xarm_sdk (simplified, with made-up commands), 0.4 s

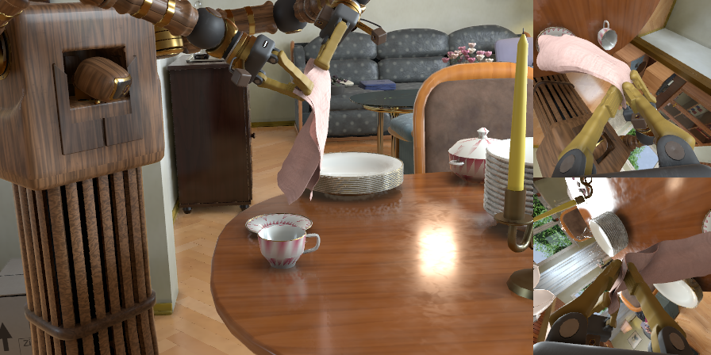R 520 191 292, 57 60 -56, -76 13 -63, 2. L 504 261 331, 15 -74 -66, 78 -32 54, 2. Camera 1317 -727 450, -68 69 -26, 72 69 -4
right.set_servo_cartesian([519.7, 190.6, 291.9, -131.3, 32.4, -68.6])
right.set_gripper_position(21)
left.set_servo_cartesian([503.8, 261.0, 330.7, 140.8, 31.6, 44.3])
left.set_gripper_position(17)

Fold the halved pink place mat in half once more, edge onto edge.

right.set_servo_cartesian([531.7, 184.6, 313.9, -133.7, 12.0, -63.2])
right.set_gripper_position(4)
left.set_servo_cartesian([503.3, 262.1, 322.9, 124.4, 50.3, 41.3])
left.set_gripper_position(3)
